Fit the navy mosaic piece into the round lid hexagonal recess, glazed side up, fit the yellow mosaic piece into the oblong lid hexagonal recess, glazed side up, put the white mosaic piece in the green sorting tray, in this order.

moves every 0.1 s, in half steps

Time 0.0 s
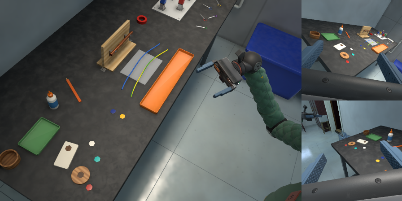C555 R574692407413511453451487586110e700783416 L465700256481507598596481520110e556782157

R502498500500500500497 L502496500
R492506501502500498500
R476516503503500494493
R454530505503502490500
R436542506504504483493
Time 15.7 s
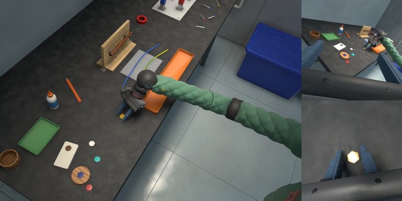C555 R495762407453579461437500577033e638767429 L465700256481507598596481520110e556782157

R502498500500500500486
hold
hold
hold
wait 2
R498472496500502500500
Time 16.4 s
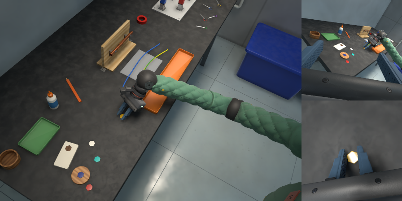C555 R495763407453579461437500577022e638767429 L465700256481507598596481520110e556782157

R489452489500504500500
R466448468500510500500e448490486
R444464448500518500500e430498468
R426480434500522500500e420502457
R421490431500522502500e422500453
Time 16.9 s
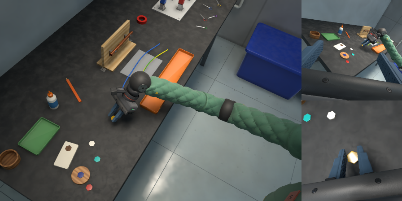C555 R485754399449579466444500583022e625765424 L465700256480507598596481521110e556782157

R423496429500522502500e423502449
R423496429500522500500e421500445
R423498429500522500500e421498443
R423498429502524502500e422496441
R430504434502520502500e431494442
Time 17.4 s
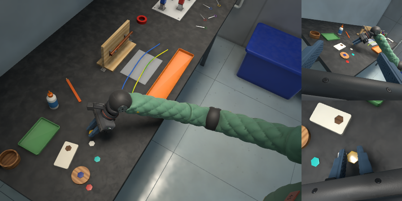C555 R462754379443579478464500593022e605764411 L465700256481507598596481520110e556782157

R436508439500516502500e437494443
R452508455500512500500
R468508470500508500500
R484504486
R495500495500502502500
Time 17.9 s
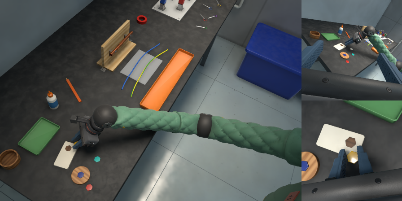C555 R449756368441579484473500596022e595763402 L465700256481507598596481520110e556782157

R502496498
hold
hold
R502496500
R498498500
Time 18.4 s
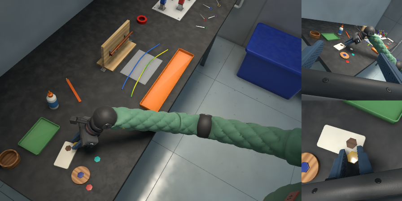C555 R449756368441579484473500596022e595763402 L465700256480507598596481521110e556782157

R483500496500502500500
R469504492
R467506490500502500500
R473506493
R483506494
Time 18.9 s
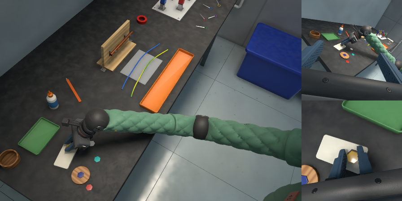C555 R442758366441579485475500597022e590761398 L465700256481507598596481520110e556782157

R494506499
R500504500
hold
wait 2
R502498500
R504500500
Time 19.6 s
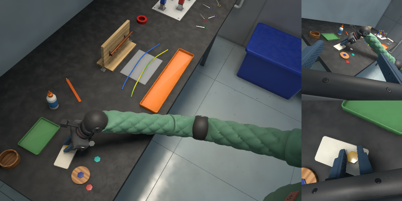C555 R441760366441579485475500597022e589761397 L465700256480507598596481520110e556782157

R504502500
R502502502
R504500502
hold
R502498502
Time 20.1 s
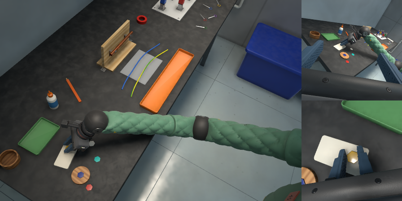C555 R441760366441579485475500597022e590762398 L465700256481507598596481520110e556782157

R498498502
R500498500
R502498498
hold
R504498500
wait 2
R502494502
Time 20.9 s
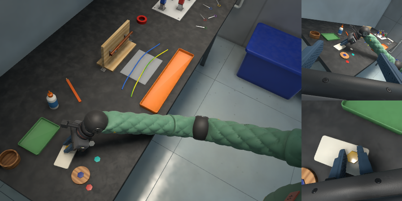C555 R441760366441579485475500597022e590761398 L465700256481507598596481520110e556782157

R502490502
hold
hold
R504498500
R502500500
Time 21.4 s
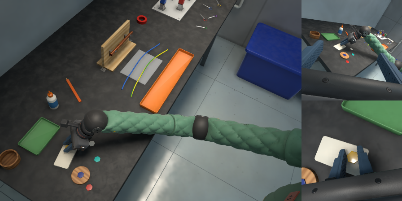C555 R441760366441579485475500597022e589761398 L465700256481507598596481520110e556782157

R502502500
hold
R504500502e495504489
hold
hold
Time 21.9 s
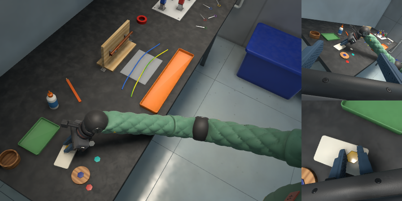C555 R441760366441579485475500597022e590762397 L465700256481507598596481520110e556782157

R500498502
R500498500
R502498498
hold
hold
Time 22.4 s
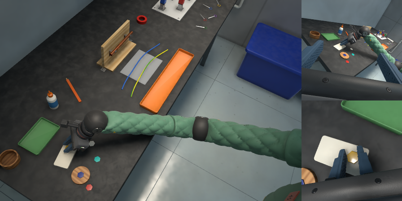C555 R441760366441579485475500597022e589762397 L465700256481507598596481520110e556782157

R504498500
hold
hold
R502498500500502500511
hold
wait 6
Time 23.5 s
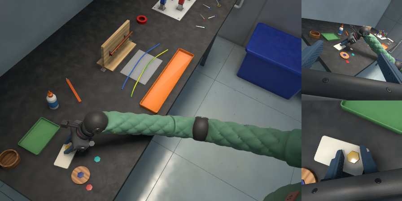C555 R441760366441579485476500597033e589762397 L465700256481507598596481520110e556782157

R510476503500500500503
R525460507500502500508
R552462518500506502500
R577482525498510502505
R588496528498512502500e561540523
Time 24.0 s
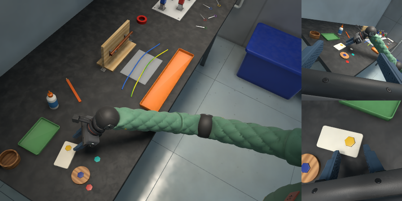C555 R453755369439578488481500598046e596764402 L465700256481507598596481520110e556782157

R582504527498512502500e558538515
R563508521500510502500
R546506515500508500500
R523500507
R508498503500500500500
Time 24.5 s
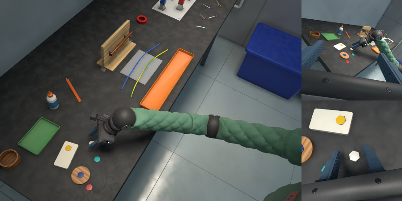C555 R465756373438578492487500599046e608771406 L465700256481507598596481520110e556782157

hold
hold
R502508500500498500487 L504496500
R500520500500496500500
R500524502
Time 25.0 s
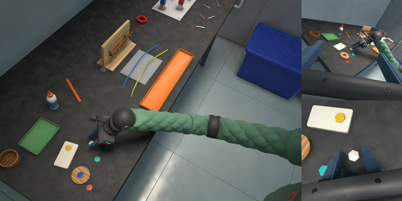C555 R465760373438578491485500599033e609772406 L465700256481507598596481520110e556782157

R500518502
R502512500
R502506500
R504502500
hold
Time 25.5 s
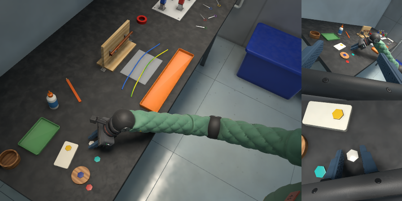C555 R465763373438578491485500599033e610773406 L465700256481507598596481520110e556782157

hold
hold
R502496500500500500486
hold
hold
R502498502
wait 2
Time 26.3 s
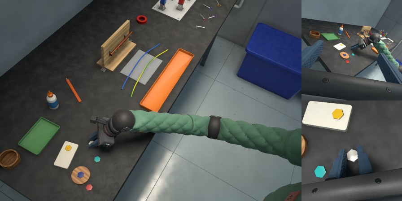C555 R465763373438578491485500599022e610773406 L465700256481507598596481520110e556782157

hold
R498474500
R488452501500504500500
R462446504500508500500e446472484
R434454506500512502500
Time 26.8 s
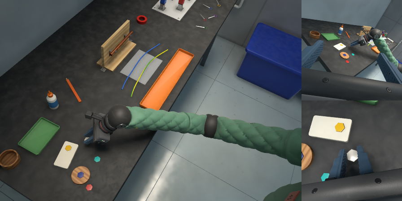C555 R461755374438578493488500599022e604769405 L465700256480507598596481521110e556782157

R414472506500516500500
R405484511500518500500
R400494510500518502500e422440473
R398496510502520502500e424424485
R401496512502520502500e425410493
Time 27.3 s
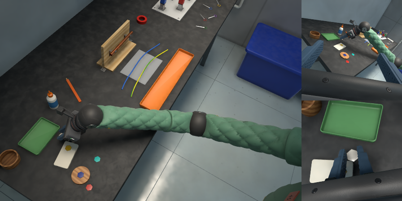C555 R435753376438578502504500600022e585755399 L465700256481507598596481520110e556782157

R401498512500518502500e424406489
R409504511500516502500e429412476
R417510510500512502500e433430458
R436510508500508502500e446452452
R458510505500506502500e460462465
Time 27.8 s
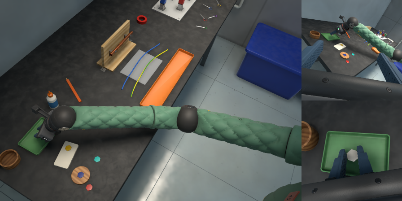C555 R411755379438578510516500599022e569736394 L465700256481507598596481520110e556782157

R480504504e475474479
Re484486486
hold
hold
R502508500
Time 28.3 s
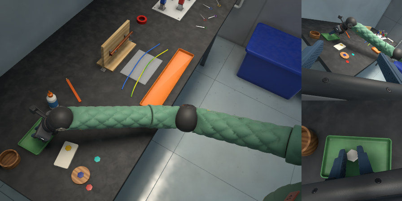C555 R409756379438578511517500598022e567733393 L465700256480507598596481521110e556782157

R502520500
R504526500
R504520502
R504508502
hold
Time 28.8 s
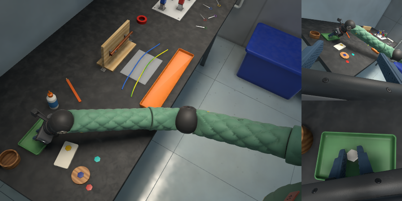C555 R409761379438578511517500598022e568735392 L465700256481507598596481520110e556782157

hold
R502498500500500500511
hold
hold
hold
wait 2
